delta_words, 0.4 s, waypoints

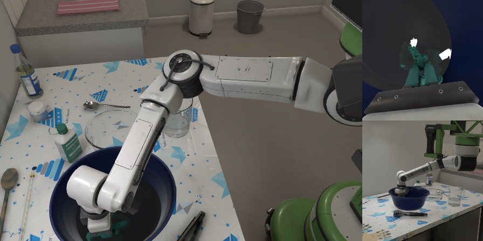R -199 789 355, 0 100 0, 18 0 -98, 16. Camera 820, 0 71 70, 100 -1 0

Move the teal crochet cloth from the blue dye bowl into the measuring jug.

R up 12 tipaway 0 close 7
